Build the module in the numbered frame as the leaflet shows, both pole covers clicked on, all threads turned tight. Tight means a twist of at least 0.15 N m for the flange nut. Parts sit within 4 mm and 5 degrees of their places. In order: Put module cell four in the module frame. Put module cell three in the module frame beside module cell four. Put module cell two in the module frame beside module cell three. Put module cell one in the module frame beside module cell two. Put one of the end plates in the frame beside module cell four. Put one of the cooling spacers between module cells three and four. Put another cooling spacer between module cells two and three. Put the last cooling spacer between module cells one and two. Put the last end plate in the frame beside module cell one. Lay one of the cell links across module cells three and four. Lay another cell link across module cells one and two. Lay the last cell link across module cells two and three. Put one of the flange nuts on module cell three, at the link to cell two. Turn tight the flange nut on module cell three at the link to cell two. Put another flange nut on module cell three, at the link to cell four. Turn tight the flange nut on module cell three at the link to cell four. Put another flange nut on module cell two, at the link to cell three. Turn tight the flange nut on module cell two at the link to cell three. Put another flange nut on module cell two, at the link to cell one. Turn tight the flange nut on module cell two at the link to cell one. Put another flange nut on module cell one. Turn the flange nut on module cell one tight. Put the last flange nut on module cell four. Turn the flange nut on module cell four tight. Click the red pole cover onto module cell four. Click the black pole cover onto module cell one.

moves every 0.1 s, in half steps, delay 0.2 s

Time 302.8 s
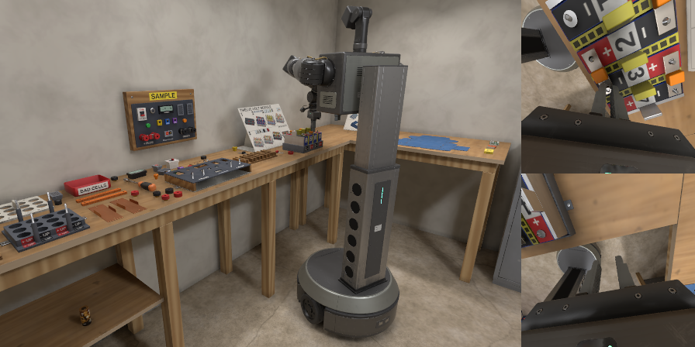C518 R629579780500600500565500576027e684484773 L584593755500600500503500600009e546494715

L498500499500626500500e502506501
L497500501500626500500e500500500
L497500501500628500500e500500500
L497500501500626500500e500500500
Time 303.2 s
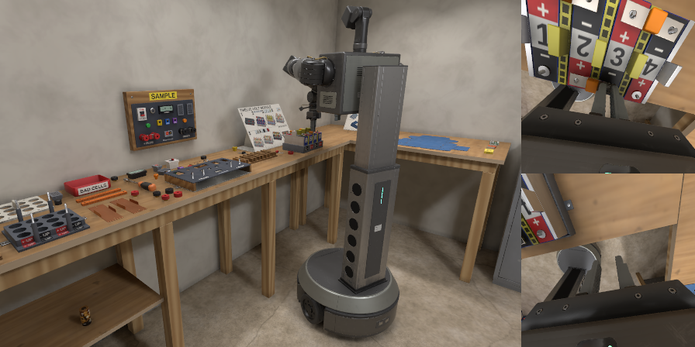C518 R629579780500600500565500576027e684484773 L584593755500600500576500565009e547494716

L497500501500628500500e500498500
L497500501500626500500e500496500
L497500501501628498500e498496499
L497500501500628500500e500498500
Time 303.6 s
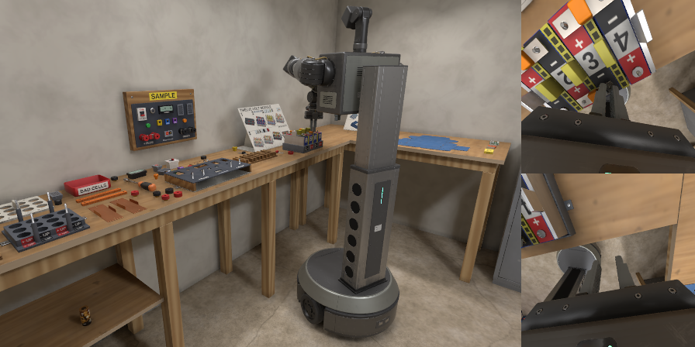C518 R629579780500600500565500576027e684485773 L584593755500600500597500478009e547494715

L498500499500628500500e500500500
L500500500500626500500e500500500
L500500500500602500500
L500500500500558500500
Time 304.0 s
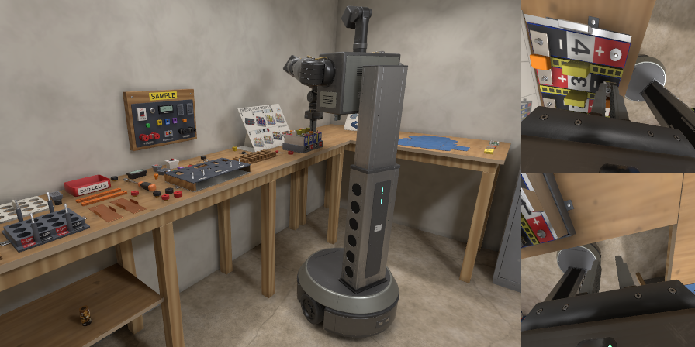C518 R629579780500600500565500576027e684485773 L584593755500600500557500418009e547494715

hold
hold
hold
L498500499500500500510
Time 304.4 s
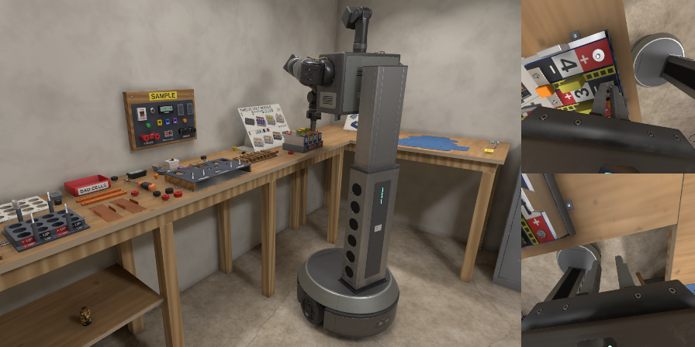C518 R629579780500600500565500576027e684485773 L584593755500600500534501406009e547493715

L500500500500500500505
hold
L500500500
hold
